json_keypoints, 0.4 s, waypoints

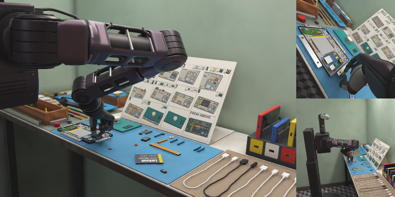R 364 13 21, 0 0 -100, 96 29 0, 2, tips 14 28 91, 16 48 92, 6 37 55, -8 34 49, -18 34 44. Base. Camera -247 -711 387, 74 63 -24, 65 -76 3
{"arm": {"points": [364.5, 12.9, 141.2, 353.5, 9.8, 21.2, 374.7, 16.2, 21.1], "thumb": [14.4, 27.8, 90.5], "index": [15.8, 48.0, 92.1], "middle": [5.7, 37.1, 54.6], "ring": [-8.1, 33.6, 49.3], "little": [-18.1, 34.3, 44.3]}, "base": [0.0, 0.0, 0.000]}

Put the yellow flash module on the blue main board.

{"arm": {"points": [389.2, 56.2, 140.0, 378.6, 56.2, 20.1, 399.0, 56.6, 20.0], "thumb": [15.5, 32.4, 89.0], "index": [16.3, 44.2, 90.3], "middle": [5.7, 37.1, 54.5], "ring": [-8.1, 35.2, 47.7], "little": [-17.9, 34.3, 44.3]}}
